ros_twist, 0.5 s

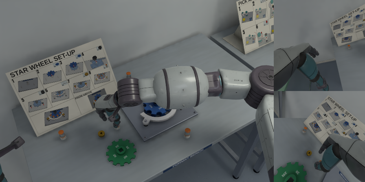R 823 -277 83, -1 -2 -100, 100 6 -1, 23, tips 21 28 153, 22 88 155, 8 54 92. L 778 145 313, 0 1 -100, -100 -1 0, 119, tips 22 14 152, 30 -130 154, 6 -130 154. Camera 267 107 946, 49 -49 -72, -75 -66 -6

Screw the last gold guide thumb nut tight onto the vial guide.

right_twist: {linear: {x: 0.038, y: 0.038, z: -0.038}, angular: {x: -0.01, y: 0.00, z: 0.08}}
right_gripper: {position: 0.024}
right_thumb: {thumb_x: 0.000, thumb_y: -0.002, thumb_z: 0.000}
right_index: {index_x: 0.000, index_y: 0.000, index_z: 0.000}
right_middle: {middle_x: 0.000, middle_y: 0.000, middle_z: 0.000}
left_twist: {linear: {x: 0.000, y: 0.000, z: 0.000}, angular: {x: 0.00, y: 0.00, z: 0.00}}
left_gripper: {position: 0.119}
left_thumb: {thumb_x: 0.000, thumb_y: 0.000, thumb_z: 0.000}
left_index: {index_x: 0.000, index_y: 0.000, index_z: 0.000}
left_middle: {middle_x: 0.000, middle_y: 0.000, middle_z: 0.000}
